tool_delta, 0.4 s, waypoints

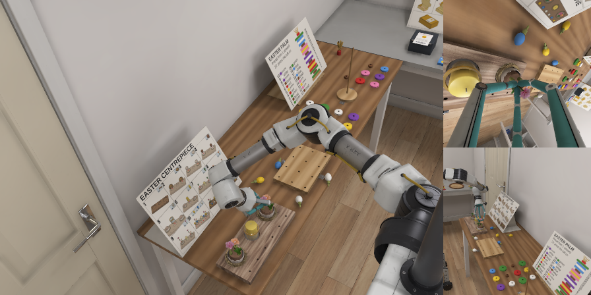R 24 1295 979, 39 80 45, 57 -60 57, 2, tips 0 -6 199, 6 4 199, -7 5 199. Base. Camera 1388, -7 70 71, 100 10 0

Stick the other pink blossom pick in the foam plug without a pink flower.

R500500500500500500506t500496500i503502500m497502500 B500500500
